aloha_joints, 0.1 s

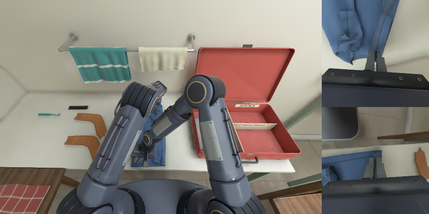R joints -26 63 12 112 -5 11 33, 291 130 40, -17 42 -89, -5 90 44, 5. L joints -35 72 -32 65 -19 47 34, 638 88 95, 28 35 -89, -5 93 35, 4. Torso joints 546. Base. Head 0 50. Camera 51 0 776, 64 0 -77, 0 -100 0
[-0.611, 1.262, -0.566, 1.141, -0.325, 0.816, 0.594, 0.04, -0.460, 1.107, 0.202, 1.953, -0.079, 0.186, 0.574, 0.05, 0.546, 0.000, 0.000, 0.000, -0.001, 0.874]

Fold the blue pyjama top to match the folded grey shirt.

[-0.625, 1.346, -0.574, 1.063, -0.328, 0.868, 0.628, 0.06, -0.379, 1.124, 0.242, 1.978, -0.103, 0.139, 0.526, 0.06, 0.546, 0.000, 0.000, 0.000, -0.003, 0.872]
